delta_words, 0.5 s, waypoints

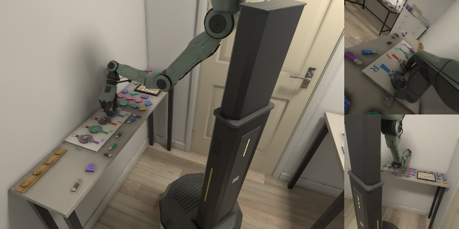R -333 769 1024, -2 100 -6, -25 -6 -97, 13, tips 22 33 129, 23 78 131, 8 54 77, -13 52 68. Base. Camera 787, 2 60 80, 100 -3 0

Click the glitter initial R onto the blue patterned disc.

R right 3 down 20 near 1 tipaway 0 close 13t503529485i506471482m500501499r500500499
